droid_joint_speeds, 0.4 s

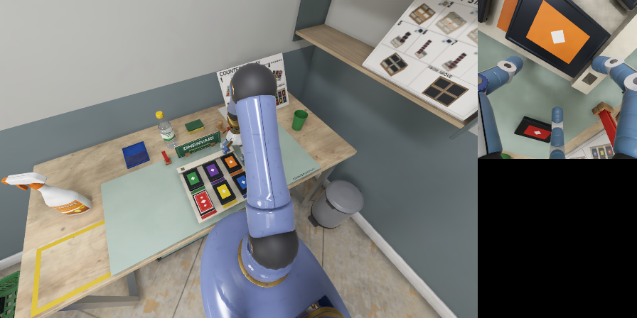R joints 17 42 -1 101 2 37 -23, 516 -144 61, 1 1 -100, 100 6 1, 93, tips 0 -54 147, 47 27 147, -47 27 147. Torso joints 544. Base. Camera 5 116 780, 52 -28 -81, -47 -88 0

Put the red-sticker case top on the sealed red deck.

[0.38, 0.28, 0.02, -0.60, -0.04, 0.33, -0.39, 0.34, 0.000, 0.000, 0.000, 0.000, 0.000, 0.000, 0.000, 0.000, 0.000, 0.000, 0.000, 0.000, 0.000]
